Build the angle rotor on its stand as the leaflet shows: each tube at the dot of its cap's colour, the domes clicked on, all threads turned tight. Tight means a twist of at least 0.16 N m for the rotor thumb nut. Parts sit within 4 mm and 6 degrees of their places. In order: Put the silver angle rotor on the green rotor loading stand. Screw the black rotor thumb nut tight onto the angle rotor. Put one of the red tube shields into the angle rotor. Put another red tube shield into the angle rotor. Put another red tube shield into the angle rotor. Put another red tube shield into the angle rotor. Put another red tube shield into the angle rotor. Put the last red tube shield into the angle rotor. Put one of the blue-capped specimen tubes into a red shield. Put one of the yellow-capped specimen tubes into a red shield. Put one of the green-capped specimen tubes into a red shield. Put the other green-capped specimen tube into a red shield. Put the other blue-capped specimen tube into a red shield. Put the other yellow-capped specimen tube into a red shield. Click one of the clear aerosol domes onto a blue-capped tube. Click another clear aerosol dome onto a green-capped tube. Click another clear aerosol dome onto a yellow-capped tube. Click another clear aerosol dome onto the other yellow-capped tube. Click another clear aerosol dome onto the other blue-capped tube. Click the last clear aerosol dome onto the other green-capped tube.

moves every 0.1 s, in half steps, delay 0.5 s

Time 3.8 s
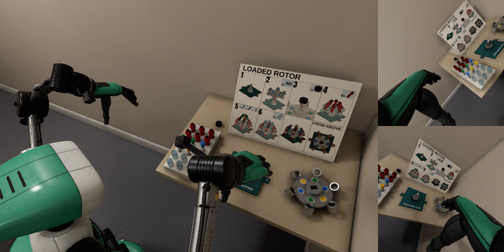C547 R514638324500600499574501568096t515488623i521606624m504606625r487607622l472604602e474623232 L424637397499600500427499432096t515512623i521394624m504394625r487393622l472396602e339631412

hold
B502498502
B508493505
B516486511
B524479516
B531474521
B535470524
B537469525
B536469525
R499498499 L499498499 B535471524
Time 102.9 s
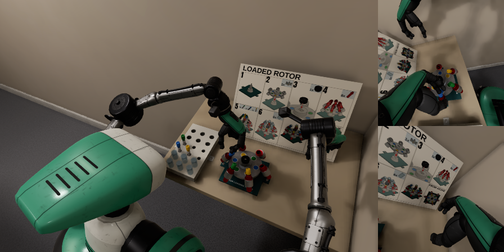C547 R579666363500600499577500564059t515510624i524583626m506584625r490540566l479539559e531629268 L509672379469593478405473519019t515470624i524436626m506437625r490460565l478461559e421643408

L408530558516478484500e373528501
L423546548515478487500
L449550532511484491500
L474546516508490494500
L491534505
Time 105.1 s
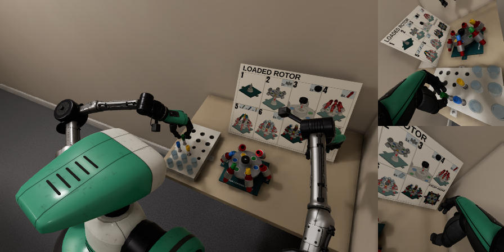C547 R579666363500600499577500564059t515510624i524583626m506584625r490540566l479539559e531629268 L469689408499600500403499478011t515466624i524441626m506440625r490460566l479461559e363654419

L500456500i499507498m500505498r500500497l501499497
L505446496502502499500r499500497e510478499
L526444481506506495500m499506498l500500498e526470500
L553452467509510490500r500500497l500500498e547468503
L574468451514514486500t501489497l500500498e562474506
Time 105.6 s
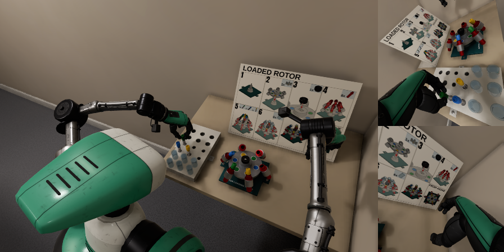C547 R579666363500600499577500564059t515510624i524583626m506584625r490540566l479539559e531629268 L469689408499600499403499478008t515465624i524442626m506441625r491460565l479461558e363654419

L589474447514516483500r500499497l500499498e572478505
L590478443516518482500l500499498e578476500
L590480443516518482500e578480497
L590484443516516482500r500499499l500499499e576482494
L592490445515516480500e580490490
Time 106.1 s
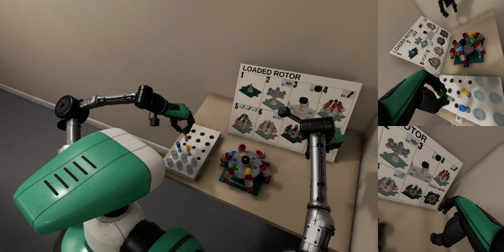C547 R579665363500600499577500564059t515510624i524583626m506584625r490540566l479539559e531629268 L474677405502600503402503481007t515464624i524444626m506441625r490460560l479460554e368648419

L595490445515518480500e578492487
L593490446516518482500m500506497r499499499e577492483
L590490449516516482500e577492477
L584496451516514482500e572498477
L572502461513512484500e560508481
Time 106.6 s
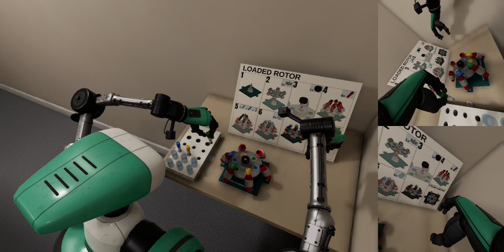C547 R579665363500600499577500564059t515510624i524583626m506584625r490540566l479539559e531629268 L497672392518597515402518497007t515464624i524444626m506441625r490459557l478459551e388642419

L558506473508510488500e545508486
L538510486505508491500
L523510494
L510508499
hold
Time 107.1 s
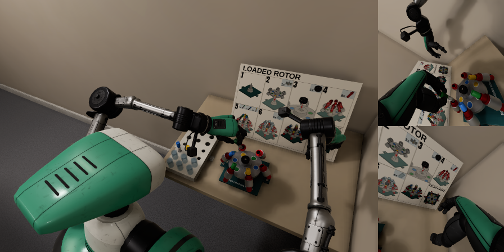C547 R579665363500600499577500564059t515510624i524583626m506584625r490540566l479539559e531629268 L520669379534591524406532514007t515464624i524444626m506442625r490458556l478458551e407640414

hold
hold
hold
hold
hold
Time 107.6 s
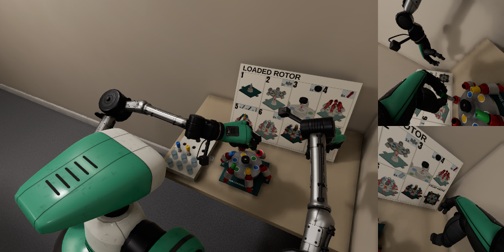C547 R579665363500600499577500564059t515510624i524583626m506584625r490540566l479539559e531629268 L530671375542587526409537521007t515464624i524444626m506442625r489458556l478458551e415642412

L499500498499502496500i498507497
L500504500498504494500
L505512503
L512522505
L518536509
L523544512
L523546515
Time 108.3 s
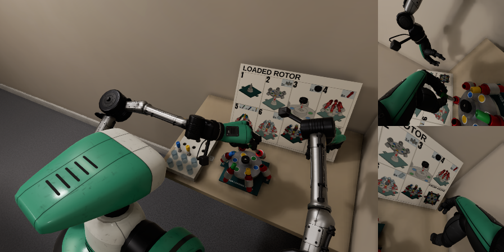C547 R579666363500600499577500564059t515510624i524583626m506584625r490540566l479539559e531629268 L530672376543587525410539522007t515464624i524444625m506442625r489458556l478458551e414643412

L521542513t501491497i499504498m500504498e513522500
L515530508t500497499i500501499m500501499e507512499
L509518505t500501500i500499500m500499500
L504506502t500501500i500499500m500499500
Lt500502500i500499500m500498500
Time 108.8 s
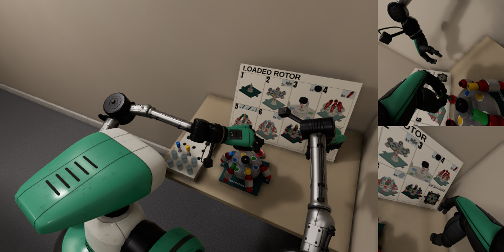C547 R579666363500600499577500564059t515510624i524583626m506584625r490540566l479539559e531629268 L534680378544586524411539522007t515464624i524444625m506442625r489458556l478458551e416647413

L500500500t500503500i500498500m500498500
Lt500504500i500496500m500496500
Li500495500m500498500r500501501l500501501
Lr501503503l500500503
L492488496i499498500r500501506l500501504
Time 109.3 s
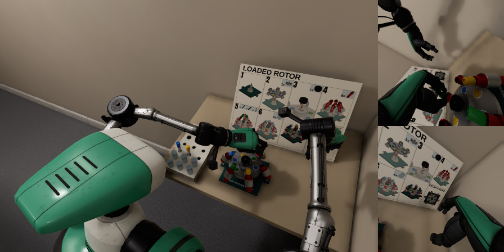C547 R579665363500600499577500564059t515510624i524583626m506584625r490540566l479539559e531629268 L537685379544586524411540522010t515466624i524442625m506440625r489458556l478458551e418651412

L482472491r500501505
L458458496497498505500l501502504
L430458506492496512500r500500502
L407466520488496517500r500500502l501501503e429468520
L398474528490496519500r500500502e417474522
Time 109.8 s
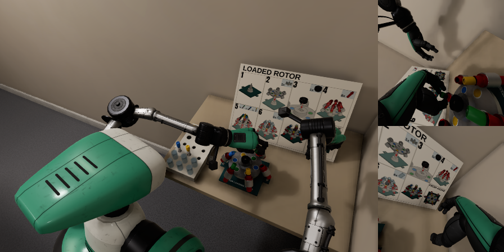C547 R579666363500600499577500564059t515510624i524583626m506584625r490540566l479539559e531629268 L537685379544586524411539522018t514470624i524437625m506437625r490460558l478459553e418651412

L395484533488496520500r500500502l500500502e413484520
L393488534488496520500l500500501e413496520
L393492534487496521500e412504516
Re499500498 L393498534487496521500e412508510
L394500539488496520500e410510505
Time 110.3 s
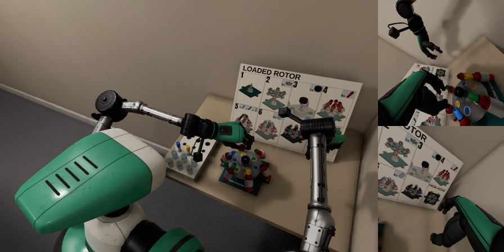C547 R579666363500600499577500564059t515510624i524583626m506584625r490540566l479539559e531629268 L522677381537591520408534518019t514470624i523436625m506437625r490460564l479461558e409646415

L394502539489496522500e410516502
L394506539489496522500e414518496
L396514537488496523500
L406520534488496520500
L421528530488496517500
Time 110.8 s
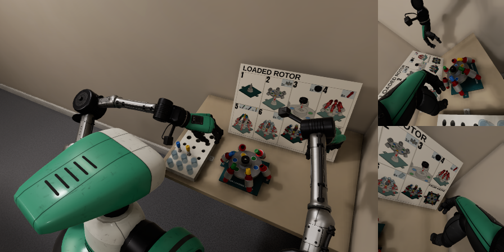C547 R579666363500600499577500564059t515510624i524583626m506584625r490540566l479539559e531629268 L495675389521597511403520512019t514470624i523436625m506437625r490460566l478461560e386645420

L445532522493496514500
L472534513496498508500
L490526503
hold
L500502500
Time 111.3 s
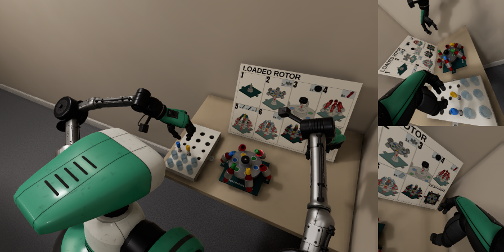C547 R579665363500600499577500564059t515510624i524583626m506584625r490540566l479539559e531629268 L470678398505600503400505507019t514470624i523436625m506437625r490460566l478461560e365650419

hold
hold
L500506500500500503500
L502514499
L502520499
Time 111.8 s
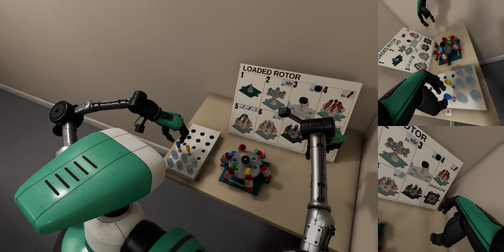C547 R579666363500600499577500564059t515510624i524583626m506584625r490540566l479539559e531629268 L464684400500600500400500506019t514470624i523436625m506437625r490460566l478461560e359654417

L499522498t501498500i500502500m501502500
L499518498t501496500i500504500m501504500
L500512500t500496500i500504500
L500506500t500496500i500504500m500504500
L500502500498500501500t500496500i500504500m500504500
Lt500499500i501500500m500499500
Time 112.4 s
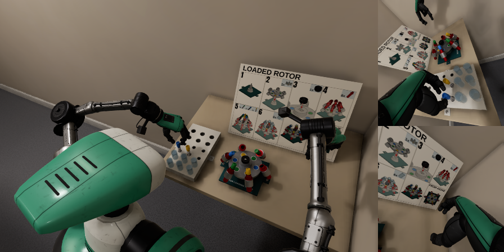C547 R579666363500600499577500564059t515510624i524583626m506584625r490540566l479539559e531629268 L464687400499600500400499506019t514470624i523436625m506437625r490460566l478461560e359654418

L500498500t501495498i500501499m499501499l500500499
L499488498t501490496i499504498m499503498r500500497l501500497
L499472498t501488496i498506498m500505498e502486499
L499456498t501490497m500505498r500500497l501499497e502480499
L503444500499500498500i499507498r500500497l501500498e509480498
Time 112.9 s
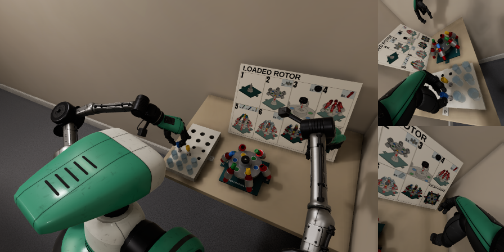C547 R579665363500600499577500564059t515510624i524583626m506584625r490540566l479539559e531629268 L464689400498600499400498506010t515467625i524441626m507442625r490460566l478461560e359655418

L520436512496496495500l500500498e515482503
L541432521492492491500r500500497l500500498e531480506
L566436510490490485500l500500498e548476507
L582446492489490483500r500499497l500499498e558472507
L592458473489488483500e569478508
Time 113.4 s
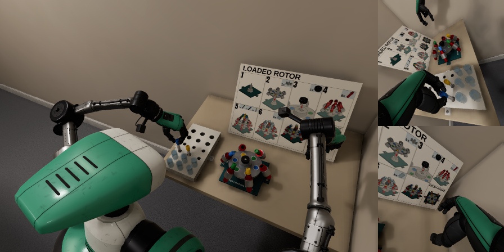C547 R579666363500600499577500564059t515510624i524583626m506584625r490540566l479539559e531629268 L464683399498600499400498506008t515464623i523441625m506442624r490460562l479460556e359653418

L593466462487488485500e571476504
L592476455486488483500r500499499l500499499
L592480452487488482500
L591490447487488482500
L592494445487488482500r500499499l500499499e569482489
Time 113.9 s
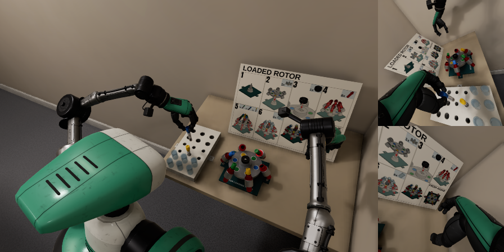C547 R579666363500600499577500564059t515510624i524583626m506584625r490540566l479539559e531629268 L479668401509599492400508498007t515464624i524441625m506442624r490460558l479460553e369648419

L590502443487486482500
L588506443489486483500
L585514442489488483500
L580522446489490483500
L564530458490490485500e553504485
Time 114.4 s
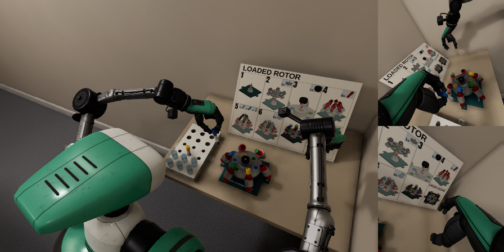C547 R579666363500600499577500564059t515510624i524583626m506584625r490540566l479539559e531629268 L502663389523596483403521487007t515464624i524441625m506442624r490459557l478459552e387643419

L545532470493492488500
L526528481495494491500
L517524489
hold
hold
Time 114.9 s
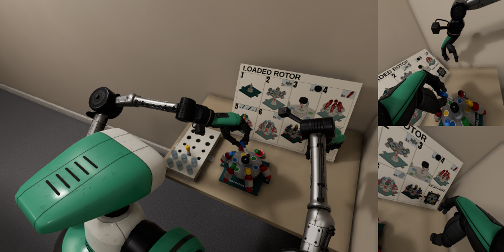C547 R579665363500600499577500564059t515510624i524583626m506584625r490540566l479539559e531629268 L524666375537590477409532475007t515464624i524441625m506442624r490458556l478458551e405641415

hold
L499500498
hold
hold
hold
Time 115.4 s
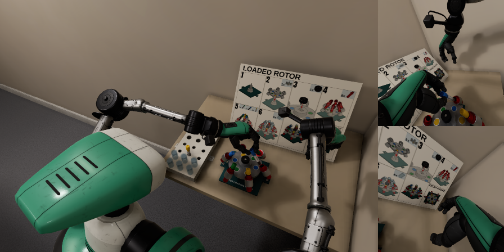C547 R579666363500600499577500564059t515510624i524583626m506584625r490540566l479539559e531629268 L530672371542587475411535471007t515464624i524441625m506442624r490458556l478458551e411643413

L500504500496500495500
L501508502492500491500
L507516499
L512524495
L518536487
L523544486t500491497i498507497m500503499r499499500
L524546485e528520493
L521542488t500493498i499505498m500502499r500499500e523520494
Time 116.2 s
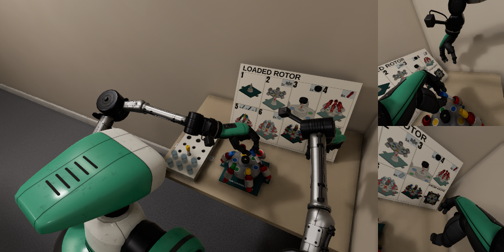C547 R579666363500600499577500564059t515510624i524583626m506584625r490540566l479539559e531629268 L530673371545585473412537470007t515464624i524441625m506442624r490458556l478458551e411645414

L515530490t501497500i500502500m500501500r501500500e515514496
L509518495t501500500i500499500m500499500
Lt501501500i500498500r500501500
L502504499t500502500i500498500m500498500
Lt500502500i500498500m500497500
